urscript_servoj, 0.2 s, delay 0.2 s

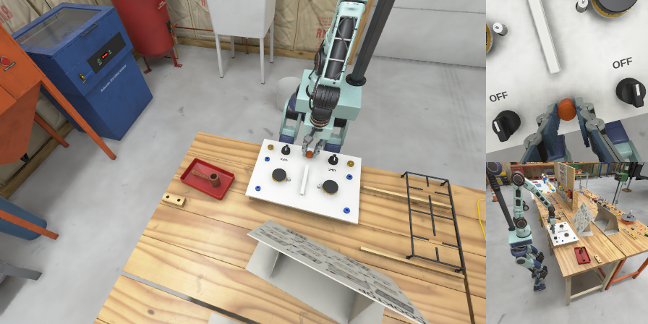R joints -13 9 -15 137 3 35 -3, 341 -3 948, -1 0 -100, -1 -100 0, 25. Torso joints 370. Base. Camera 940 -48 1717, -52 -22 -82, -29 95 -6
servoj([-0.2340, 0.1496, -0.2544, 2.3903, 0.0585, 0.6163, -0.0517])
rq_move(209)
set_torso([0.370])
set_base([0.000, 0.000, 0.0000])

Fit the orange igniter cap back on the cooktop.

servoj([-0.2284, 0.1768, -0.2503, 2.3941, 0.0715, 0.5880, -0.0639])
rq_move(226)
